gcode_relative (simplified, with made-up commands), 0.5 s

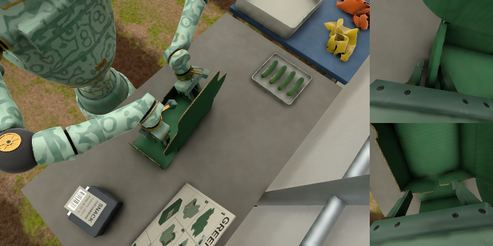R 492 -112 88, -2 1 -100, 100 -5 -3, 91. L 526 125 28, 47 -3 -88, -5 -100 0, 34. Base. Camera 709 -260 813, -19 31 -93, 84 54 1

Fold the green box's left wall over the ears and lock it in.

T1 G91 G1 X0.0 Y0.0 Z0.0 A0.0 B0.0 C0.0 S92.1
T2 G91 G1 X-0.3 Y-0.4 Z0.0 A-0.1 B0.2 C0.1 S7.0
